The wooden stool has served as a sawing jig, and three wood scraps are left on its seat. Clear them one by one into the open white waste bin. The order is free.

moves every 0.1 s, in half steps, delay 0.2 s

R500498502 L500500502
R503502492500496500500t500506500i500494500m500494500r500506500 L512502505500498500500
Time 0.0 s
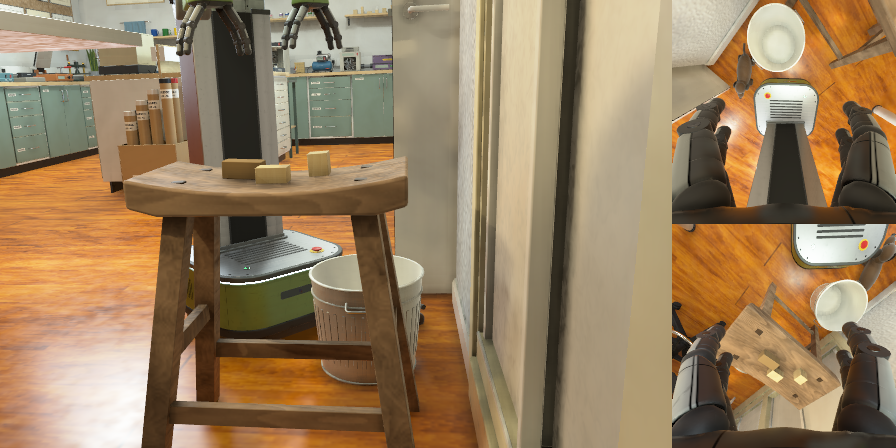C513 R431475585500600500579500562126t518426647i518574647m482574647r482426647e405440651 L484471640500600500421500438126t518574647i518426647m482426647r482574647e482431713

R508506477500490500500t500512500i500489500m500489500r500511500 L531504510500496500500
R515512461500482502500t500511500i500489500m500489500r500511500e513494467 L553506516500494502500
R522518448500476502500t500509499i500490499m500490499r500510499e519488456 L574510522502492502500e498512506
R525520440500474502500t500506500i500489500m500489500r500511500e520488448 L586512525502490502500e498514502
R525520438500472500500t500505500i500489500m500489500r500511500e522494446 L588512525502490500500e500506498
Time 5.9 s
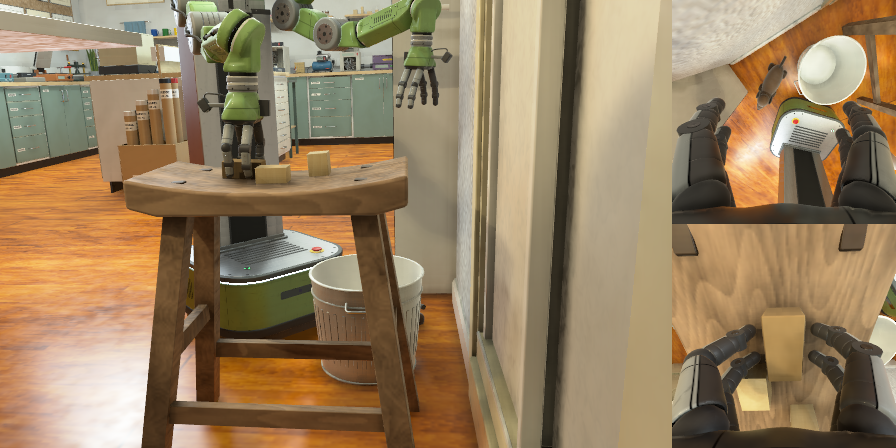C513 R451535534495600501512500599060t518462647i518538647m482538647r482462647e425464604 L555511659494600504441500419126t518574647i518426647m482426647r482574647e498461702

Rt500506500i500494500m500494500r500506500
Rt500511500i500489500m500489500r500511500
Rt500512500i500488500m500488500r500512500
Rt500502500i500498500m500498500r500502500
Rt500508498i500488497m500488497r500512497
Rt500517495i500476492m500476492r500524492
Rt500525491i500465485m500465485r500535485
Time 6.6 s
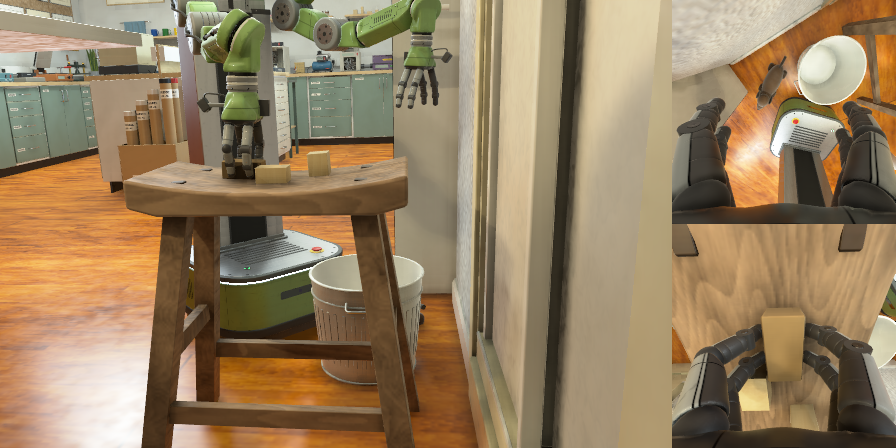C513 R451535534495600501512500599039t518472647i518528647m482528647r482472647e425464604 L555511659494600504441500419126t518574647i518426647m482426647r482574647e498461702

Rt500524491i500466485m500466485r500535485
R500488504t500522491i500468486m500468486r500532486
R500472504t500520492i500471488m500471488r500530488
R507456512t500519493i500472489m500472489r500528489
R518442527498502500500i500473490m500473490r500527490
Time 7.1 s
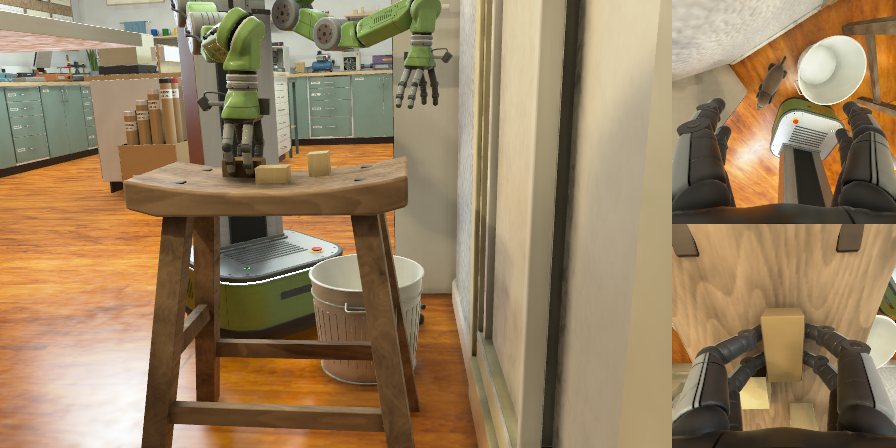C513 R451534534495600501512500599034t518475646i518525646m482525646r482475646e425464604 L555511659494600504441500419126t518574647i518426647m482426647r482574647e498461702

R536446547496504498500t500518494
R556466572494506496500i500474490m500474490r500526490
R567486587494506496500
R571498593494508496500
R571510593494508494500
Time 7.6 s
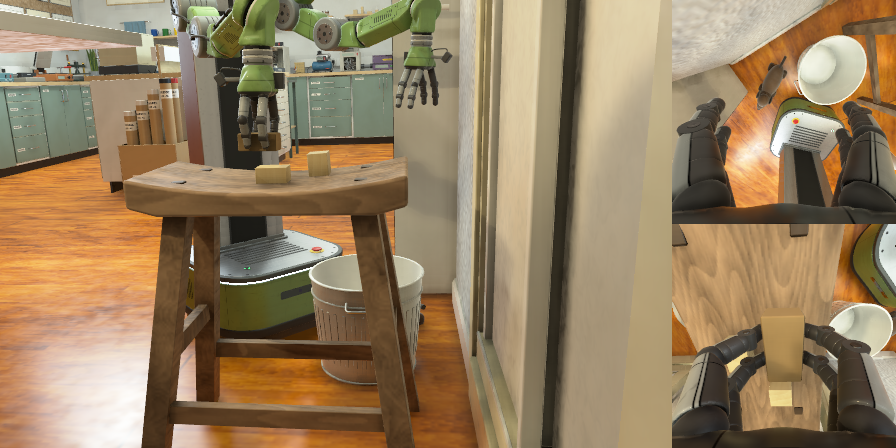C513 R460523545497600497515504599034t518475646i518525646m482525646r482475646e425466613 L555511659494600504441500419126t518574647i518426647m482426647r482574647e498461702

R569518591494508494500
R567528589494506494500t500517494i500475491m500475491r500525491
R565538585492506495500
R560550580492508495500
R556562576494508494500
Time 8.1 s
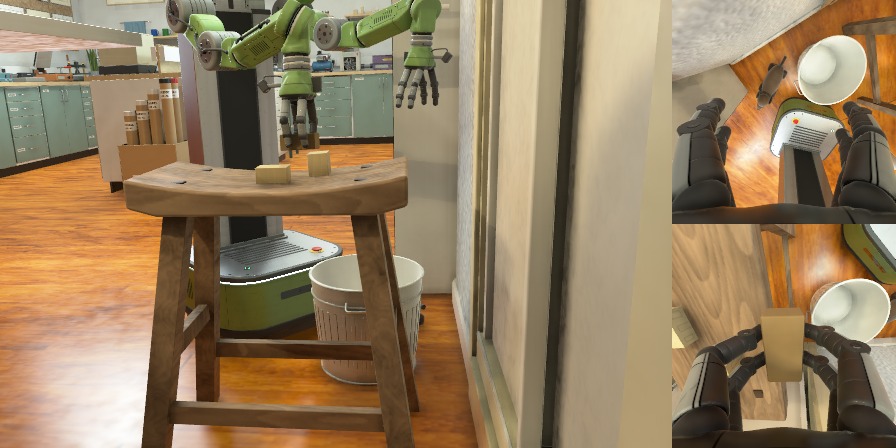C513 R479527569500599489522510597034t518475646i518525646m482525646r482475646e426473629 L555511659494600504441500419126t518574647i518426647m482426647r482574647e498461702

R552572570494506494500
R549580564494506494500
R545584561494506494500
R543588559493506492500
R543590557491506493500
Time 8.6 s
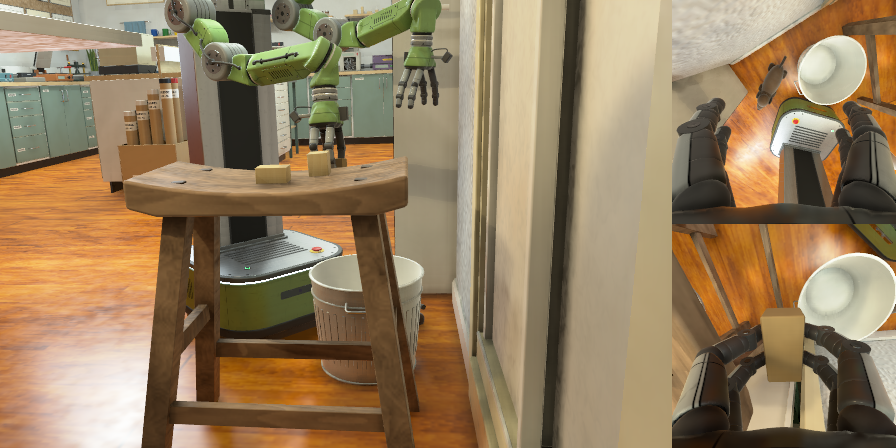C513 R492543585502599483528516595034t518475646i518525646m482525646r482475646e427480638 L555511659494600504441500419126t518574647i518426647m482426647r482574647e498461702

R543588557492506495500
R543588557494506494500
R543588557493506492500
R538580551493506492500
R531566544496504494500
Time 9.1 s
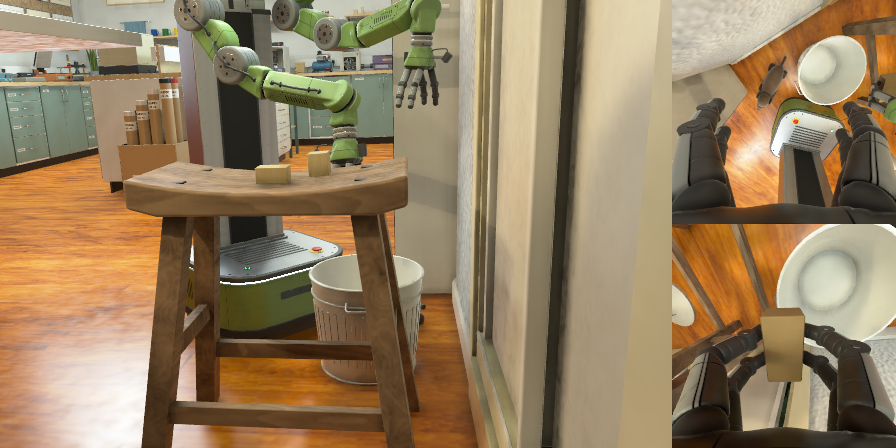C513 R505569602504597475535522591034t518475646i518525646m482525646r482475646e433482642 L555511659494600504441500419126t518574647i518426647m482426647r482574647e498461702

R522544528498502496500
R509520513
hold
hold
hold
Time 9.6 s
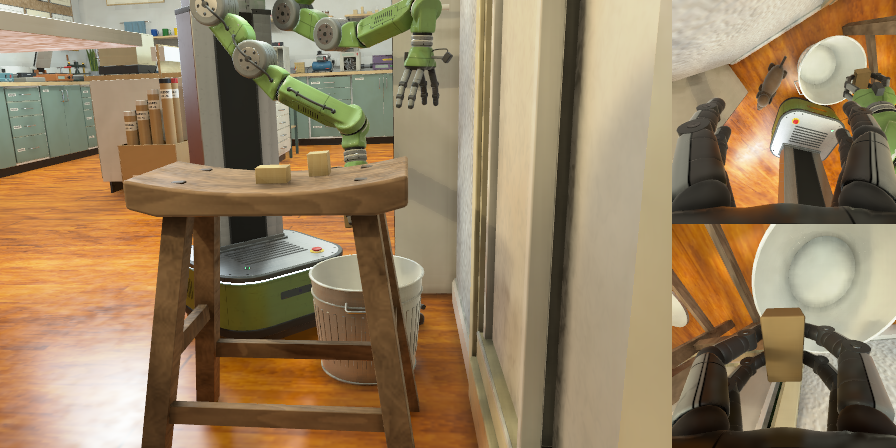C513 R511582610506596472538524589034t518475646i518525646m482525646r482475646e445479643 L555511659494600504441500419126t518574647i518426647m482426647r482574647e498461702

hold
R500498500
R500498498
hold
hold
hold
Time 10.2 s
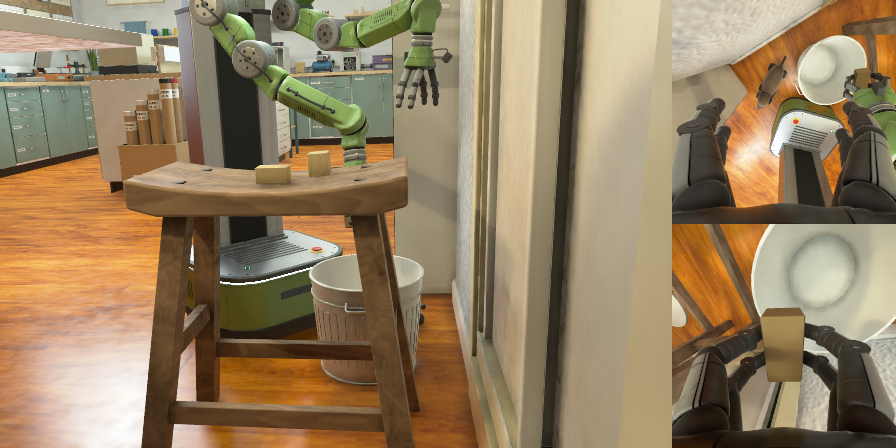C513 R511582609506596472538523589034t518475646i518525646m482525646r482475646e445479643 L555511659494600504441500419126t518574647i518426647m482426647r482574647e498461702

L498500500
R498504500e498508500 L498504500e500508500
R498512500e498516500 L498510500e500514500
R498520500e500524500 L498518500e500520500
R500524500e500528500 L498524500e500526500
R500532500e500534500 L498532500e500534500
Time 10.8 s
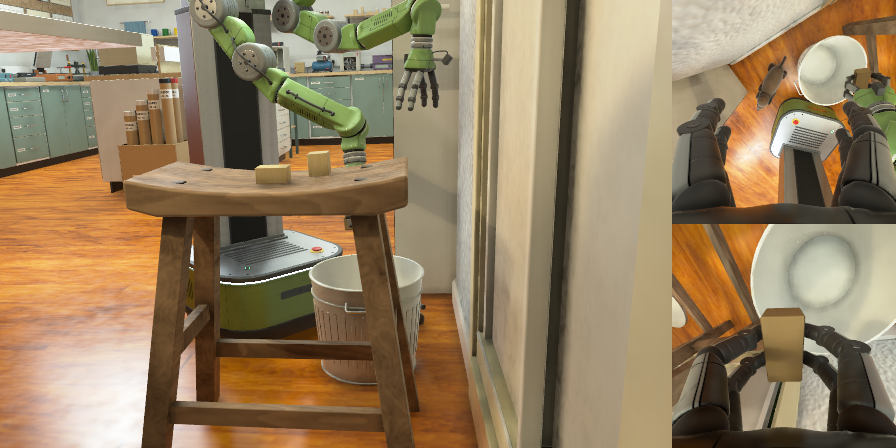C513 R511584609506596472538523589034t518475646i518525646m482525646r482475646e445480643 L555513659494600504441500419126t518574647i518426647m482426647r482574647e498462702

R500538500e502538500 L498538500e500540500
R498544500e506538500 L498544500e500544500
R498548500e512534497 L498550500e498548500
R498546502e510534497 L498548500e498546500
R498540502e504538500 L498540502e500540500
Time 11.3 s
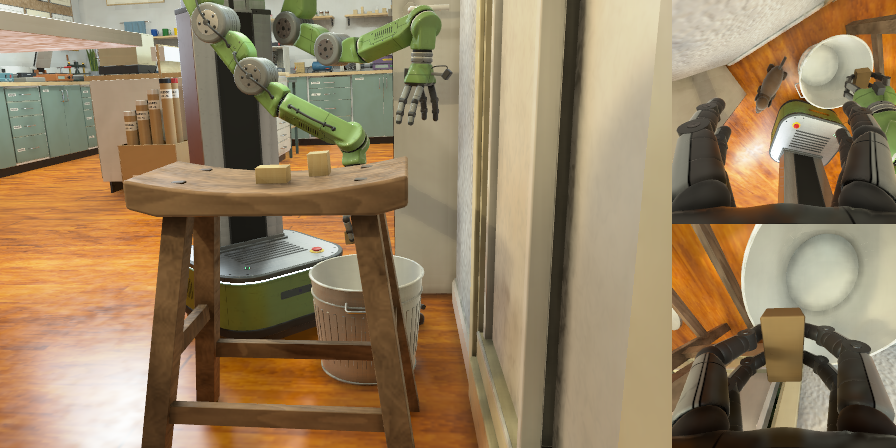C513 R511594609506596472538523589034t518475646i518525646m482525646r482475646e445489643 L555523659494600504441500419126t518574647i518426647m482426647r482574647e498471702

R500538500e500540500 L498536502e500538500
R498538500e500542500 L498538500e500540500
R498540500e502540500 L498540500e500542500
R500536500e500540500 L498536500e500540500
R500538500e502540500 L498538500e500542500
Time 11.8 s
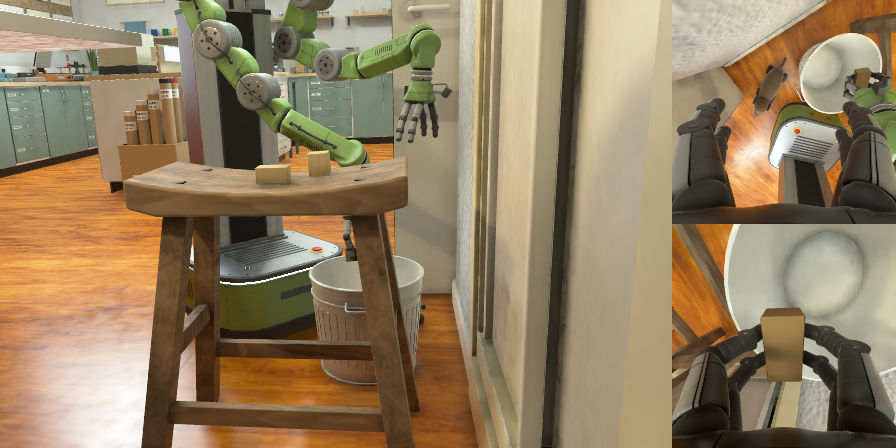C513 R511604609506596472538523589034t518475646i518525646m482525646r482475646e446499642 L555534659494600504441500419126t518574647i518426647m482426647r482574647e498483702

R498538500e500542500 L498538500e500542500
R498538500e500540500 L500538500e500540500
R500536500e500540500 L500536500e500538500
R500540500e504540500 L498540500e500542500
R498540500e502540500 L498540500e500542500
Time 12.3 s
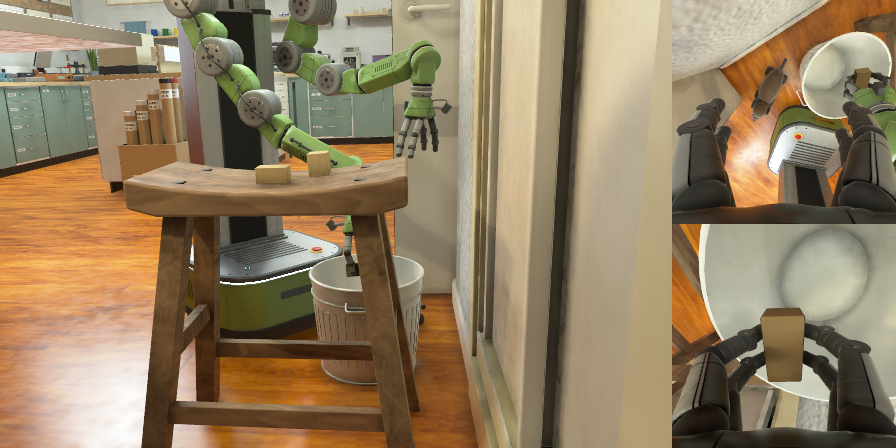C513 R511615609506596472538523589034t518475646i518525646m482525646r482475646e446510642 L555544659494600504441500419126t518574647i518426647m482426647r482574647e498493702

R498540500e502540500 L498540500e500540500
R500538500e500540500 L498538500e500540500
R500538500e500542500 L498538500e500542500
R500538500e498542500 L498538500e500542500
R498538500e498542500 L500538500e500540500
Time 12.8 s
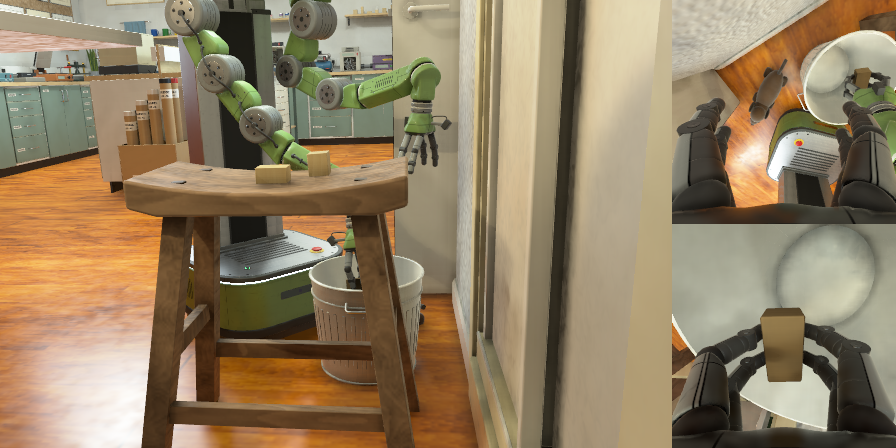C513 R511626609506596472538523589034t518475646i518525646m482525646r482475646e447521642 L555555659494600504441500419126t518574647i518426647m482426647r482574647e498504702

R498538500e500540500 L498540500e500540500
R498538500e502538500 L498538500e500540500
R500538500e504538500 L498538500e500540500
R500538500e502540500 L500538500e500540500
R500538500e500542500 L500538500e500540500
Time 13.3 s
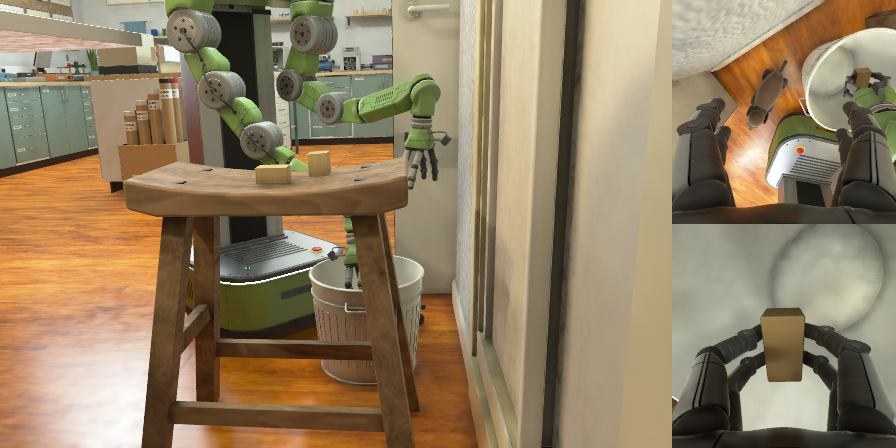C513 R511638609506596472538523589034t518475646i518525646m482525646r482475646e446532642 L555567659494600504441500419126t518574647i518426647m482426647r482574647e498515702

R498540500e502540500 L498540500e500542500
R498540500e502540500 L498540502e500542500
R500538500e500540500 L498536500e500540500
R500538500e500542500 L500536500e500540500
R500538500e500542500 L498540500e500542500
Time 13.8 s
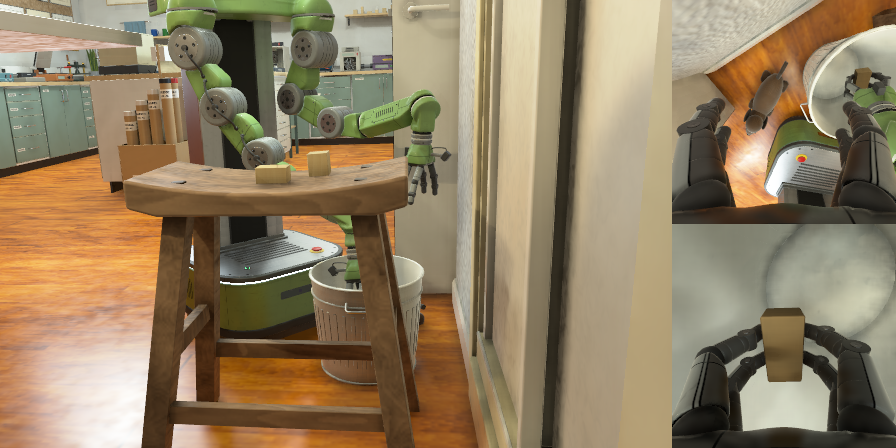C513 R511647609506596472538523589034t518475646i518525646m482525646r482475646e447542642 L555577659494600504441500419126t518574647i518426647m482426647r482574647e498526702

R500540502e500542500 L498540500e500542500
R500540500e502540500 L498540500e500542500
R498540500e500540500 L500540500e500542500
R498538500e500540500 L500540500e500540500
R500536500e500540500 L500536500e500538500
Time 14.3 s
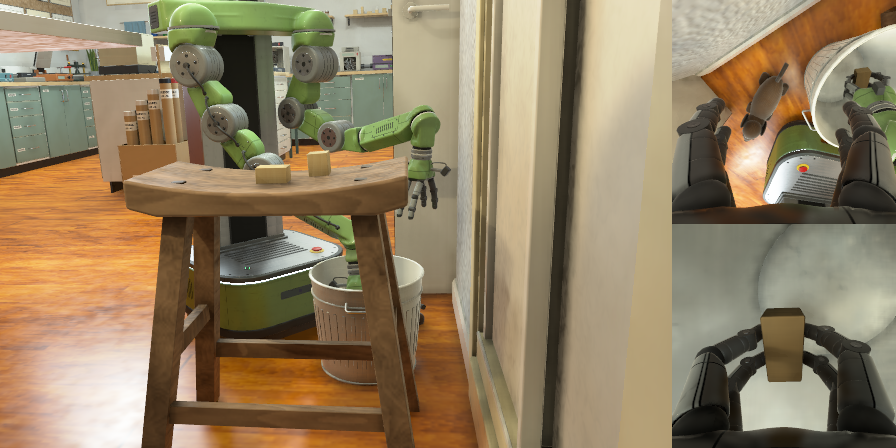C513 R511659609506596472538523589034t518475646i518525646m482525646r482475646e447553642 L555589659494600504441500419126t518574647i518426647m482426647r482574647e498536702

R500538500e500540500 L498538500e500540500
R500538500e502540500 L498538500e500542500
R500540500e502540500 L498540500e500542500
R500536500e496542500 L500534500e500538500
R498530500e490546503 L500530500e500536500
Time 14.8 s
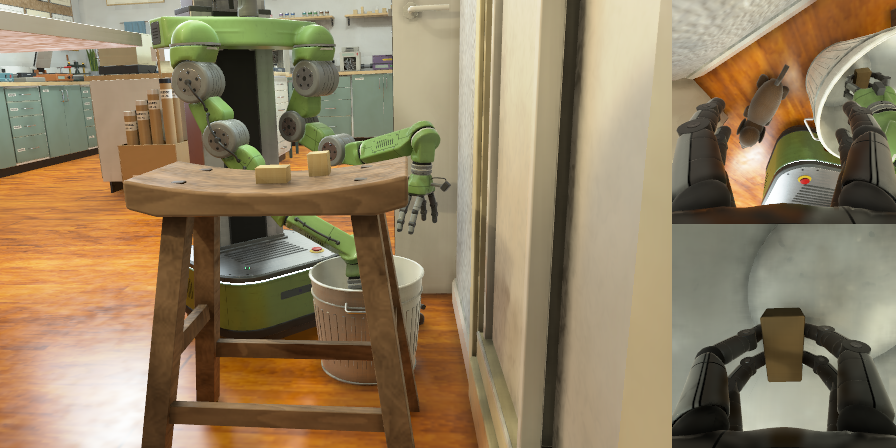C513 R511670609506596472538523589034t518475646i518525646m482525646r482475646e446564642 L555599659494600504441500419126t518574647i518426647m482426647r482574647e498547702

R500522500e490540503 L500522500e500530500
R500516500e496524502 L498516500e500520500
R500508500e500512500 L498508500
Re502504500
hold
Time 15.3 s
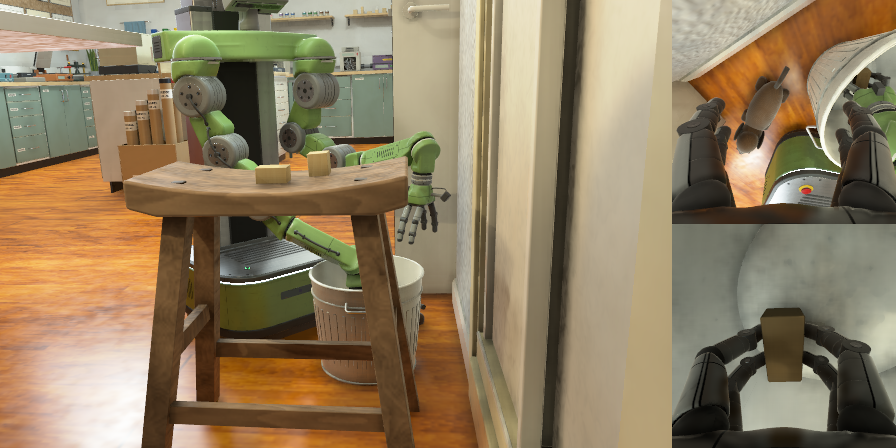C513 R511676609506596472538523589034t518475646i518525646m482525646r482475646e445574643 L555606659494600504441500419126t518574647i518426647m482426647r482574647e498555702

hold
Rt500510497i500485496m500485496r500516496
Rt500502500i500497500m500497500r500503500
Rt500499500i500501500m500501500r500499500
Rt500499500i500501500m500501500r500499500
Rt500498499i500501499m500501499r500499499
Rt500498500i500502500m500502500r500498500
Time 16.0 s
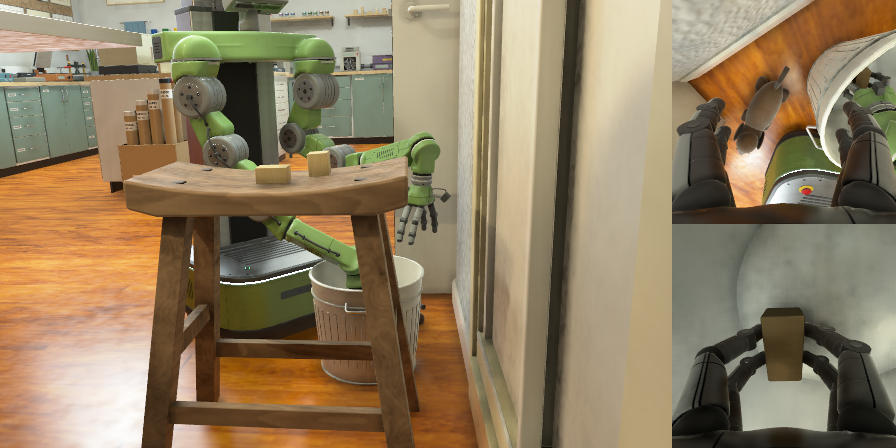C513 R511677609506596472538523589037t518473646i518526647m482527647r482474647e445575643 L555606659494600504441500419126t518574647i518426647m482426647r482574647e498556702

Rt500495500i500505500m500505500r500494500
Rr500495500
Ri500504500
Rm500502500
R500492500t500496500i500504500m500504500r500496500
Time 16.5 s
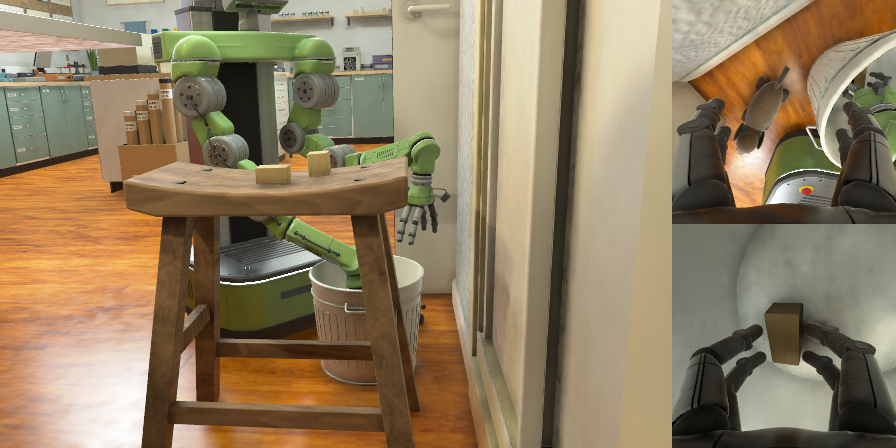C513 R511677609506596472538523589045t518469646i518530646m482530646r482470646e445575643 L555606659494600504441500419126t518574647i518426647m482426647r482574647e498556702

R500474500
R500452500
R498428500
R498408500
R498396500
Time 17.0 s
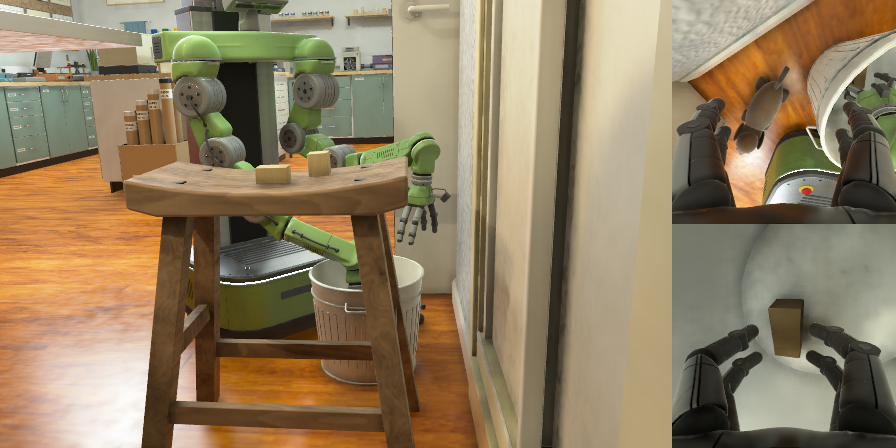C513 R511673609507596472538523589054t518465646i518535646m482535646r482465646e441576644 L555606659494600504441500419126t518574647i518426647m482426647r482574647e498556702

R500388500t500498500i500503500m500503500r500498500
R500386500
R500386500
R498386496
R497386492498500500500
